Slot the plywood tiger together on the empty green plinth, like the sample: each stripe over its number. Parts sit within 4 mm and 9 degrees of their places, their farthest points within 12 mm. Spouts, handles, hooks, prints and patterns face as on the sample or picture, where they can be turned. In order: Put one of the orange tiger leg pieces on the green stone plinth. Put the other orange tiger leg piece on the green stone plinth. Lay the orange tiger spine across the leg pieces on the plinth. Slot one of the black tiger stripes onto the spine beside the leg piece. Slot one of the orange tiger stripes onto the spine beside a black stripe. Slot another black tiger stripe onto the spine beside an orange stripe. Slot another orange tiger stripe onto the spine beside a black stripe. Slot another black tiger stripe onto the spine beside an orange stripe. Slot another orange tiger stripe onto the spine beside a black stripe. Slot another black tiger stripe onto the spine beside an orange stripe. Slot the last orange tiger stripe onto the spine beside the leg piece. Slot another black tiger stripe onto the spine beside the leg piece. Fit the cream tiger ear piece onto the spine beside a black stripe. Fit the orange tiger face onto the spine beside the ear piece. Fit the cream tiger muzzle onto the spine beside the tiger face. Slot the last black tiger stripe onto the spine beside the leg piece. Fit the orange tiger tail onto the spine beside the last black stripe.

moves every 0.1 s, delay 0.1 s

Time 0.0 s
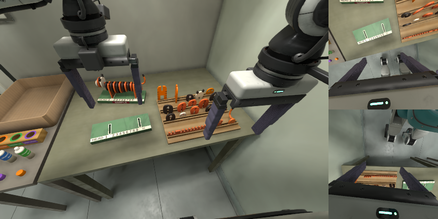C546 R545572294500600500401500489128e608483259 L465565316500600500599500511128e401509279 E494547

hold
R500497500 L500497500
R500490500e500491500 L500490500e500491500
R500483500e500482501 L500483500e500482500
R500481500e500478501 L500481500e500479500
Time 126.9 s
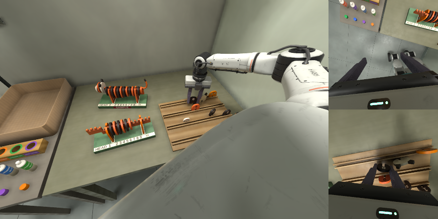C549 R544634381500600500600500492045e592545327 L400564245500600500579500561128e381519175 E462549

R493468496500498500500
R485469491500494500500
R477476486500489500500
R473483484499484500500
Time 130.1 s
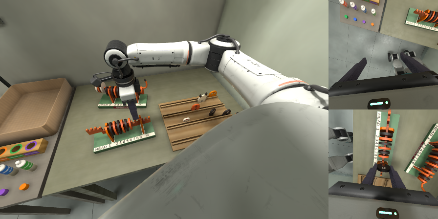C549 R466609335501600501471499596045e541544339 L400564245500600500579500561128e381519176 E462549

R496505498
hold
hold
hold
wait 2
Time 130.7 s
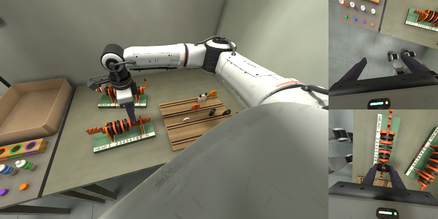C549 R465610334500600501471499596045e540545339 L400564245500600500579500561128e381519176 E462549

hold
R500505500500499500500
R500511500
R500516500
R500518500501500500500
R500519500
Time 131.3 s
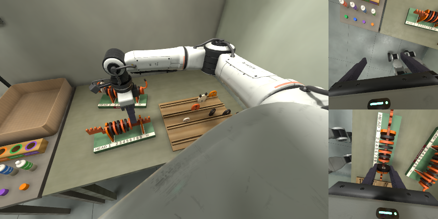C549 R465616334500600501470499595045e540547339 L400564245500600500579500561128e381519175 E462549

R500519500
R500520500
R500520500
R501517500
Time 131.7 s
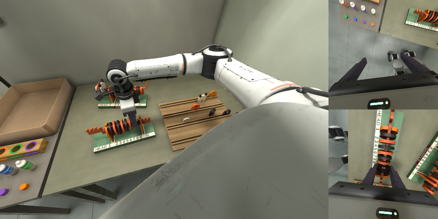C549 R465623335500600502470498595045e540551338 L400564245500600500579500561128e381519176 E462549

R501513500
R501508500
hold
hold
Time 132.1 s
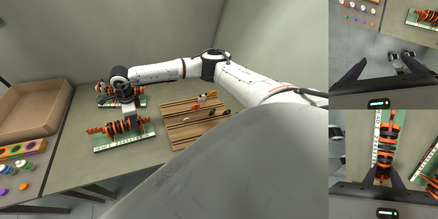C549 R465626335500600502470498595045e540552338 L400564245500600500579500561128e381519176 E462549

R500502500500500499510
R501500500
hold
hold
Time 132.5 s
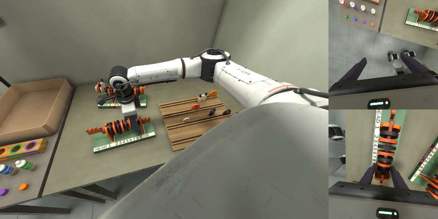C549 R465626334501600502470498595055e539552338 L400564245500600500579500561128e381519176 E462549

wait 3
R499492500
R499483500500500500506
R500473500
R502466501
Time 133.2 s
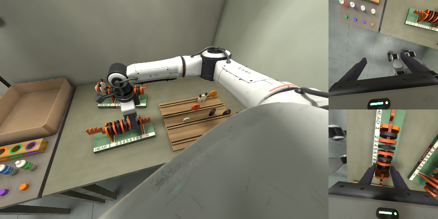C549 R465621334500600502470498595055e540549338 L400564245500600500579500561128e381519176 E462549

R509466503499498500500
R517471507499495500500
R528480512500489500500
R535489515500484500500
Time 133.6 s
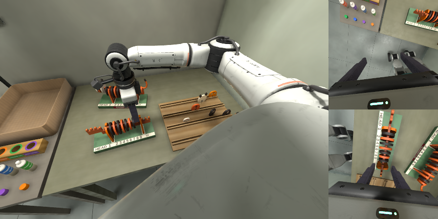C549 R470607337500600502465498593061e548543340 L400564245500600500579500561128e381519176 E462549

R536496516500482500500e535493500
R532500514499482499500
R530503513499482499500
R530505513500481500500
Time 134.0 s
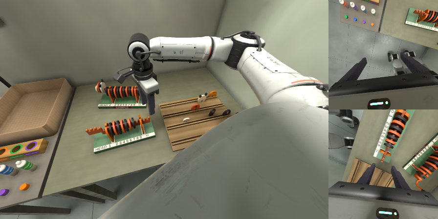C549 R485606343500600501440499580061e563542339 L400564245500600500579500561128e381519175 E462549

R531505513500481500500
R531505513500482499500
R530506513500481499500
R530507513500481499500
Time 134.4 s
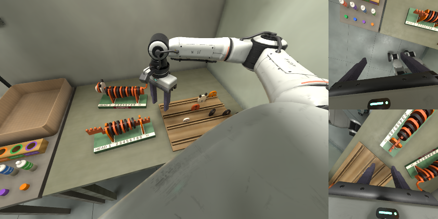C549 R499609349499600501420499560061e575542336 L400564245500600500579500561128e381519175 E462549

R530507513500482500500
R530507513499481500500
R530506513500481499500
R531507513500481499500
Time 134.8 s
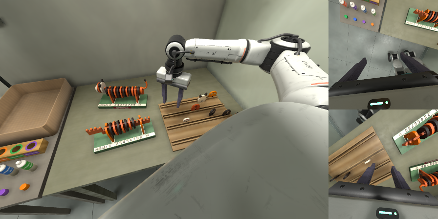C549 R513612355499600500406499534061e586541332 L400564245500600500579500561128e381519175 E462549

R530507513500481500500
R530507513500482500500
R530507513500482499500
R530508513500481499500
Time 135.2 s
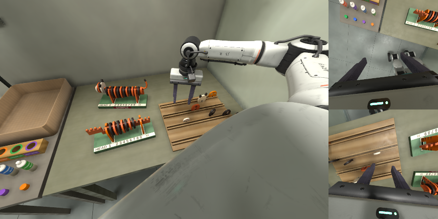C549 R526615361499600500400499507061e595541327 L400564245500600500579500561128e381519175 E462549

R533510514500481500500
R536513515500483500500
R532517513500488500500
R524518511500493500500
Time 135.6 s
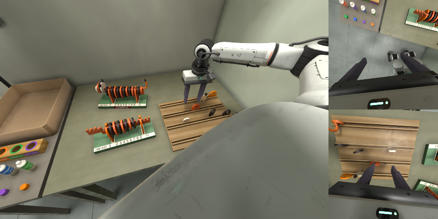C549 R541620367499600500402499480061e601540322 L400564245500600500579500561128e381519175 E462549

R514516507501496499500
R507513503
hold
R500502500500500500500
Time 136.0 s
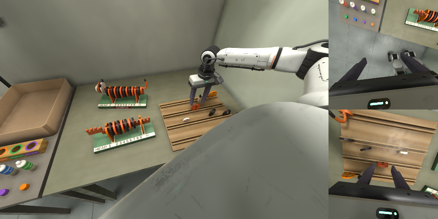C549 R547627369500600500403500475061e602540321 L400564245500600500579500561128e381519175 E462549

hold
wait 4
R500505501
R500511501
R500518500500501500500
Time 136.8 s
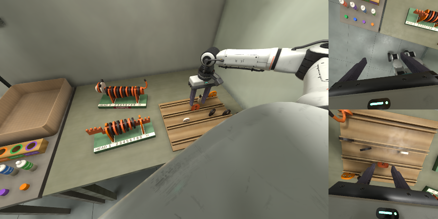C549 R547628369500600500403500475061e601541322 L400564245500600500579500561128e381519175 E462549

R500521500
R500520500
R500518500
R500513499
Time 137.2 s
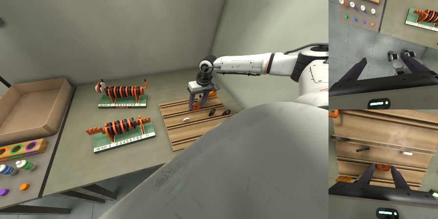C549 R547637369500600500403500476061e599543323 L400564245500600500579500561128e381519175 E462549

R500509500
hold
R500501500
R500500499500500500460
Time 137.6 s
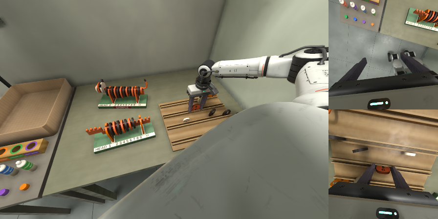C549 R547640369500600500403500476061e599544323 L400564245500600500579500561128e381519175 E462549

R501500500500500500460
R501500500500500500460
hold
hold
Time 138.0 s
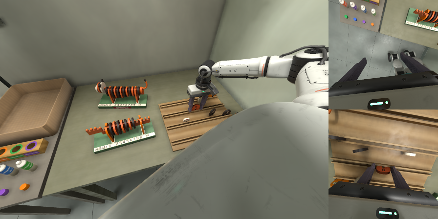C549 R547640369500600500403500476061e599544323 L400564245500600500579500561128e381519175 E462549

hold
hold
hold
R500500500500500500490
R500500500500500500490
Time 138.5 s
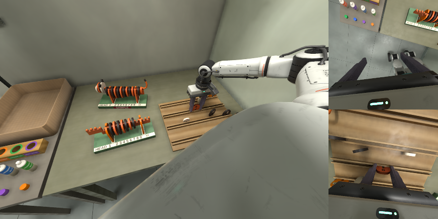C549 R547640369500600500403500476049e599544323 L400564245500600500579500561128e381519175 E462549

R500500500500500500490
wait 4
R500493500
R499486500
R496478499500501500500
R491473497500502500500
R481473491500507500500
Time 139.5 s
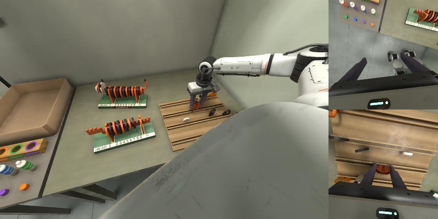C549 R545633369500600500403500477049e600542322 L400564245500600500579500561128e381519175 E462549

R471475487500513500500e491496508
R470482487499516500500
R471487488499517500500
R473490488500517500500
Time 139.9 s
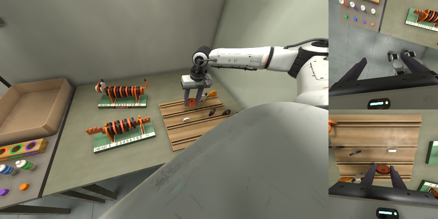C549 R534623364500600500400500497049e596541326 L400564245500600500579500561128e381519176 E462549

R473491488500517501500
R473493488500518501500
R473494489500518500500
R472493489500517500500
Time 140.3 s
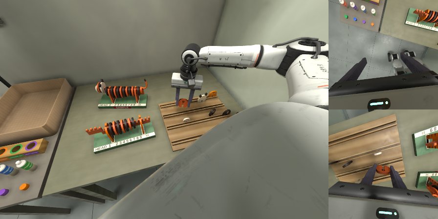C549 R523620359500600500402500520049e592542329 L400564245500600500579500561128e381519176 E462549

R472493488500517501500
R473494488500518501500
R473494488500518500500
R472494488500518500500e479499509
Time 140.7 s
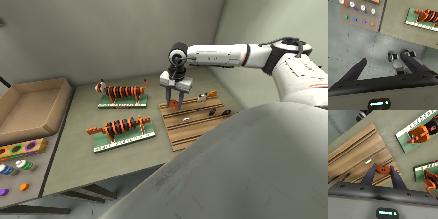C549 R509616353500600501413499549049e581543334 L400564245500600500579500561128e381519176 E462549

R473494488500518501500e479498508
R473494488499518501500
R473494488499518500500
R472494489500517500500
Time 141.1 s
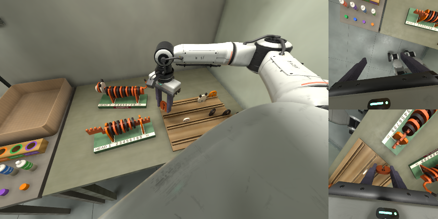C549 R497614348499600500429499571049e570543337 L400564245500600500579500561128e381519176 E462549

R472494488501517500500
R473493488501518500500
R473493488500518501500
R469493487500517501500
